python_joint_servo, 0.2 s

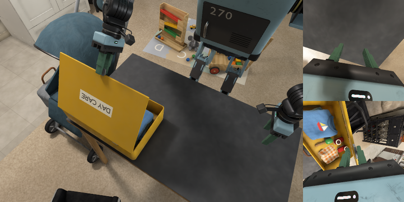R joints 102 59 -78 112 56 -72 -34, 585 -296 326, 64 0 -77, 77 0 64, 21. L joints 112 63 -116 122 -107 67 -23, 405 304 151, 9 0 -100, -99 -9 -9, 60. Torso joints 459. Base. Camera 888 90 806, -48 -30 -82, -52 85 0
right.servo_j([1.780, 1.024, -1.365, 1.952, 0.976, -1.262, -0.597])
right.gripper.move(0.021)
left.servo_j([1.963, 1.107, -2.017, 2.126, -1.863, 1.171, -0.398])
left.gripper.move(0.060)
torso.move(0.459)
base.move(0.000, 0.000, 0.000)

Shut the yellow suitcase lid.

right.servo_j([1.729, 1.082, -1.374, 2.059, 0.887, -1.231, -0.520])
